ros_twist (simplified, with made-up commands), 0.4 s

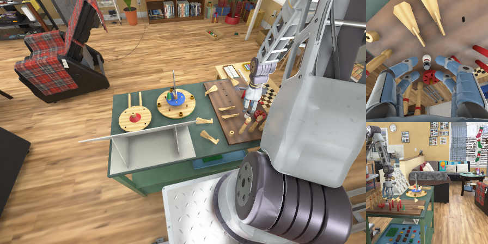R 650 -286 102, -6 -12 -99, 87 -50 1, 34, tips 18 -25 147, 18 25 147, -18 25 147, -18 -25 147. Base. Camera 230 174 703, 55 -13 -82, -22 -98 0

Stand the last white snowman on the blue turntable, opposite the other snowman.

twist: {linear: {x: 0.001, y: 0.002, z: -0.031}, angular: {x: 0.00, y: 0.00, z: 0.00}}
gripper: {position: 0.034}
thumb: {thumb_x: 0.000, thumb_y: 0.000, thumb_z: 0.000}
index: {index_x: 0.000, index_y: 0.000, index_z: 0.000}
middle: {middle_x: 0.000, middle_y: 0.000, middle_z: 0.000}
ring: {ring_x: 0.000, ring_y: 0.000, ring_z: 0.000}
cmd_vel: {linear: {x: 0.000, y: 0.000}, angular: {z: 0.000}}
